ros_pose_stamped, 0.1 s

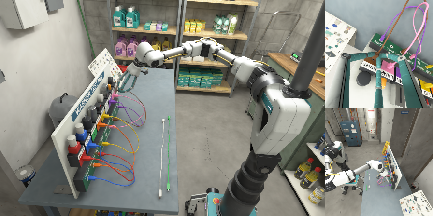R 768 -305 204, 50 6 -86, -12 99 0, 5, tips 0 -20 198, 3 1 199, -4 1 199. Base. Camera 395 642 783, 10 -81 -57, -99 -16 6
pose: {position: {x: 0.7679, y: -0.3051, z: 0.2035}, orientation: {x: -0.059, y: 0.963, z: 0.015, w: 0.262}}
gripper: {position: 0.0050}
thumb: {thumb_x: 0.0000, thumb_y: -0.0197, thumb_z: 0.1976}
index: {index_x: 0.0031, index_y: 0.0009, index_z: 0.1990}
middle: {middle_x: -0.0036, middle_y: 0.0013, middle_z: 0.1993}
base: {forward: 0.0000, left: 0.0000, turn_left: 0.000}

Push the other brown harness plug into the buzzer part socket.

pose: {position: {x: 0.7746, y: -0.3041, z: 0.2037}, orientation: {x: -0.059, y: 0.963, z: 0.015, w: 0.263}}
gripper: {position: 0.0438}
thumb: {thumb_x: 0.0000, thumb_y: 0.0066, thumb_z: 0.1879}
index: {index_x: -0.0338, index_y: -0.0192, index_z: 0.1760}
middle: {middle_x: 0.0341, middle_y: -0.0198, middle_z: 0.1764}
base: {forward: 0.0000, left: 0.0001, turn_left: 0.000}
